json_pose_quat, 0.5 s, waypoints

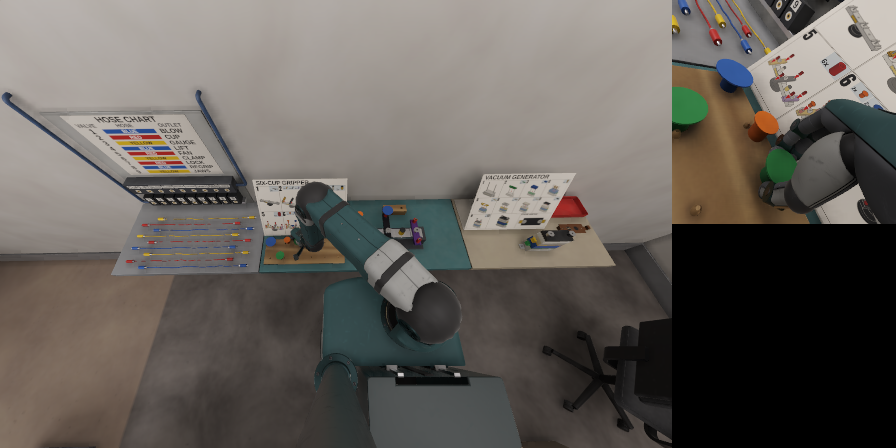R 444 360 21, 2 11 -99, 81 58 8, 23, tips 15 26 124, 24 65 125, 7 64 126. Head 0 62. Camera 4 173 1037, 47 0 -88, 0 -100 0
{"arm": {"position": [0.444, 0.360, 0.021], "rotation": [0.015, -0.452, -0.890, -0.055], "gripper": 0.023, "thumb": [0.015, 0.026, 0.124], "index": [0.024, 0.065, 0.125], "middle": [0.007, 0.064, 0.126]}, "head": [0.001, 1.083]}

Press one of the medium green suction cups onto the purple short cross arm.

{"arm": {"rotation": [0.014, -0.453, -0.890, -0.054], "gripper": 0.021, "thumb": [0.015, 0.028, 0.124], "index": [0.024, 0.062, 0.125], "middle": [0.007, 0.062, 0.125]}}
